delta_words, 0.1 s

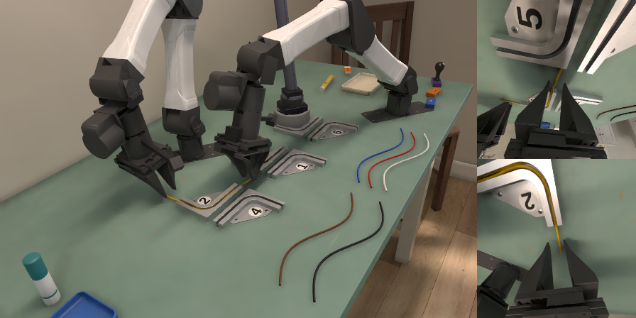R -188 468 641, 9 99 10, -60 13 -79, 25. L -11 469 681, -22 94 -28, 80 0 -61, 25. Camera 491, -4 53 85, 100 8 0

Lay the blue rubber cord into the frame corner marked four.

R right 4 up 19 near 1 tipnear 1 ccw 2 L right 3 up 19 away 3 tipaway 1
